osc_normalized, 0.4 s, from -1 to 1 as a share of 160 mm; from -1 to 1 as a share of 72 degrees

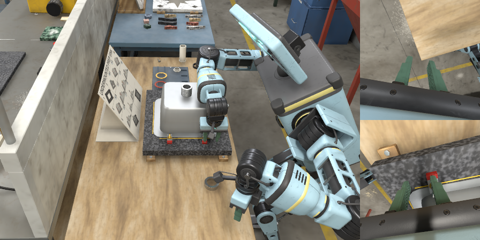R 403 29 80, 0 -22 -98, 100 0 0, 41. L 371 485 190, 0 0 -100, -53 -85 0, 31. Base. Camera 608 1119 1076, -5 -77 -63, -100 4 3

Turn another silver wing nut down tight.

[0.059, -0.164, 0.003, 0.000, 0.000, 0.000, 0.24, 0.000, 0.000, 0.000, 0.000, 0.000, 0.000, 0.44, 0.000, 0.000, 0.000]
